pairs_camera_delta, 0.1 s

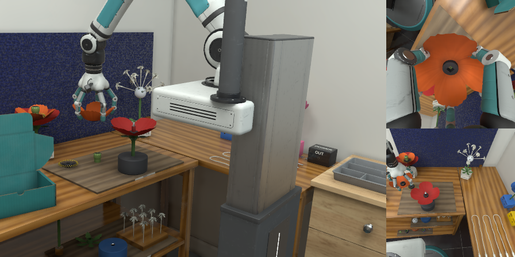R -359 -61 1602, -7 92 38, -59 -34 73, 111, tips 0 -69 146, 60 -19 147, 36 49 146, -36 49 146, -58 -19 146. Camera 641, 6 -96 -26

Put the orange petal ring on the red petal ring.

position x=+52 y=-20 z=+27 rotation rx=+0.3 ry=-2.2 rz=-1.0 grip=-15 thumb thumb_x=+0 thumb_y=+3 thumb_z=+0 index index_x=-6 index_y=+1 index_z=+0 middle middle_x=-3 middle_y=-3 middle_z=+0 ring ring_x=+2 ring_y=-3 ring_z=+0 little little_x=+3 little_y=+1 little_z=+0
